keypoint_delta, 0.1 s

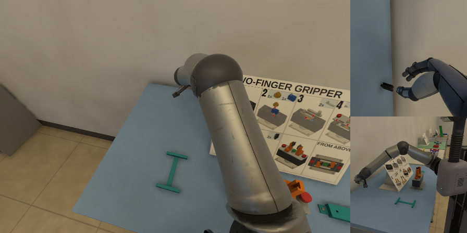R 138 461 580, 66 75 2, 2 -5 100, 22, tips 12 22 104, 20 57 105, 5 57 106, -8 34 55. Base. Head -20 49. Camera 538, 0 75 66, 100 0 0

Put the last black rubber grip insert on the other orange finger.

R515511500515487501507492510t500499500r500500500 B500500500
